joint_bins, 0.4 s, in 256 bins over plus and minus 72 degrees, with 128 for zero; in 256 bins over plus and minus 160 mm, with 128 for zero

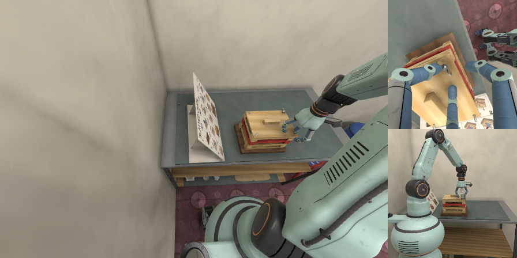R joints 38 20 115 4 42 -166, 344 -267 195, 0 0 -100, -57 82 0, 47, tips 0 -29 145, 29 17 147, -29 17 146. Torso joints 319. Base. Camera 39 207 737, 54 -3 -84, -5 -100 0

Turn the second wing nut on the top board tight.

129 122 138 128 124 126 92 128 126 128 128 128 128 128 128 128 128 128 128 128
